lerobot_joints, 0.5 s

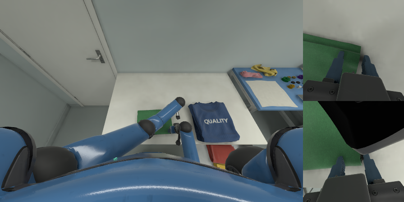R joints -4 -23 121 8 -86 2, 334 -165 824, 19 16 -97, 6 -99 -15, 42. L joints -47 39 43 -15 -81 51, 511 -159 825, 19 16 -97, 6 -99 -15, 42. Torso joints 720. Base. Head 0 57. Camera 100 0 1632, 54 0 -84, 0 -100 0
{"right_j1.pos": -4.2, "right_j2.pos": -23.0, "right_j3.pos": 120.6, "right_j4.pos": 8.4, "right_j5.pos": -85.8, "right_j6.pos": 1.7, "right_grip.pos": 45, "left_j1.pos": -46.5, "left_j2.pos": 38.9, "left_j3.pos": 42.7, "left_j4.pos": -14.5, "left_j5.pos": -81.0, "left_j6.pos": 51.5, "left_grip.pos": 44, "t1.pos": 719.6, "forward.pos": 0.0, "left.pos": 0.0, "turn_left.pos": 0.0, "pan.pos": 0.0, "tilt.pos": 57.3}

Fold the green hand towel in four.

{"right_j1.pos": -4.4, "right_j2.pos": -23.0, "right_j3.pos": 120.2, "right_j4.pos": 8.3, "right_j5.pos": -85.4, "right_j6.pos": 1.9, "right_grip.pos": 45, "left_j1.pos": -46.4, "left_j2.pos": 39.3, "left_j3.pos": 41.0, "left_j4.pos": -14.6, "left_j5.pos": -79.8, "left_j6.pos": 51.7, "left_grip.pos": 44, "t1.pos": 719.6, "forward.pos": -0.1, "left.pos": 0.0, "turn_left.pos": 0.0, "pan.pos": 0.1, "tilt.pos": 57.3}
